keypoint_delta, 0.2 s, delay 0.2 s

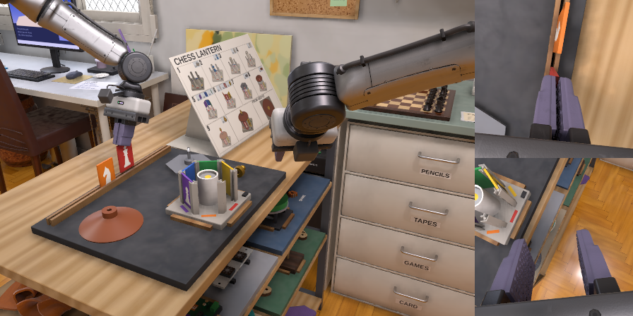R 92 305 673, -6 74 67, 100 0 9, 44. L -282 397 936, -20 91 -37, -88 0 47, 3. Base. Camera 513, -1 43 90, 100 2 0

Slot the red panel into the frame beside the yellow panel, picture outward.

R500500501 L539450475504500497496500501 B500500500
